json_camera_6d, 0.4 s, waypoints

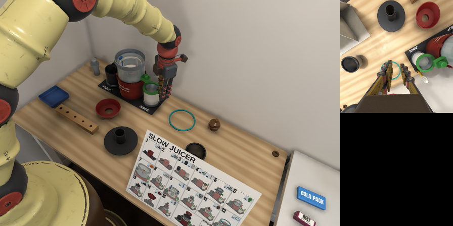R -32 -88 952, -10 62 77, -52 -70 49, 24. Base. Camera 904, 9 -62 -78
{"arm": {"position": [-0.032, -0.088, 0.952], "rotation": [-0.850, 0.348, -0.395, -0.516, -0.700, 0.494], "gripper": 0.024}, "base": [0.000, 0.000, 0.000]}

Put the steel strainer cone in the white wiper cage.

{"arm": {"position": [0.057, 0.031, 0.940], "rotation": [-0.949, 0.173, -0.264, -0.299, -0.759, 0.579], "gripper": 0.024}, "base": [0.000, 0.000, 0.000]}
